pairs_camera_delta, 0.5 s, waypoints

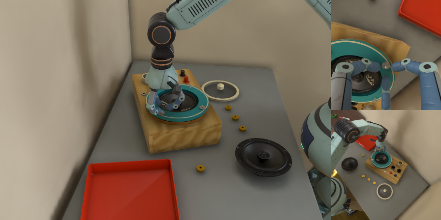R -11 -4 966, 0 82 58, -100 -2 2, 27, tips 0 -21 133, 19 10 133, -19 11 132. Base. Camera 688, 1 -82 -58

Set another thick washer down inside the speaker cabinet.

position x=+0 y=+16 z=+11 grip=-1 thumb thumb_x=+0 thumb_y=+0 thumb_z=+0 index index_x=+0 index_y=+0 index_z=+0 middle middle_x=+0 middle_y=+0 middle_z=+0 | base forward=+0 left=+0 turn_left=+0.0
